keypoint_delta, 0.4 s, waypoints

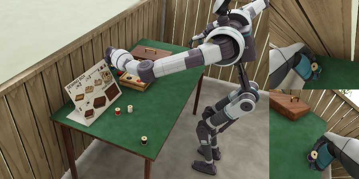R 605 1117 2269, 1 100 0, -89 1 46, 49, tips 21 24 153, 30 92 155, 6 93 154. L -281 1114 1716, 0 100 0, 95 0 31, 49, tips 21 -23 153, 30 -93 155, 6 -93 154. Base. Camera 1158, 0 58 81, 100 -1 0

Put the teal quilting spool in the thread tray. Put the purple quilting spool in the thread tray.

R501505501493499501501499495t500499500i500500500m500500500 L501505500495500499504499502t500501500i500501500m500500500 B499500500
